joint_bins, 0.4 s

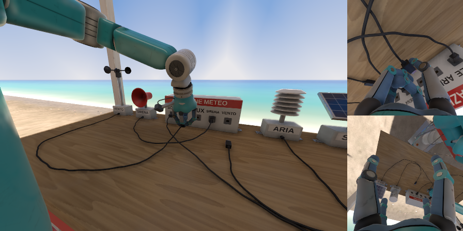R joints 134 53 -81 74 132 -115 -31, 386 -161 490, 0 0 -100, 0 100 0, 126, tips 0 -73 123, 72 0 123, 0 72 123, -72 0 123. L joints 86 71 -94 118 67 -70 4, 474 319 67, 33 17 -93, -40 92 2, 11, tips 0 20 128, -11 0 99, 0 -5 120, 17 0 78. Torso joints 440. Base. Head 44 17. Camera 144 65 228, 69 66 -30, 69 -72 0

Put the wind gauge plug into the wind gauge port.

129 128 128 128 128 128 128 255 128 128 128 128 128 128 128 128 128 128 128 128 144 69 134 74 149 102 125 0 128 128 128 128 128 128 128 128 128 128 128 128 127 128 128 128 128 128
